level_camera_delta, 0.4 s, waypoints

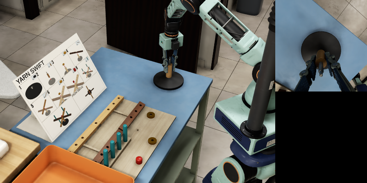R 159 1107 1592, 0 100 0, 91 0 42, 26. Base. Camera 1191, 0 62 79, 100 -1 0

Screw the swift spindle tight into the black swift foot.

R500500501500500500516 B500500500
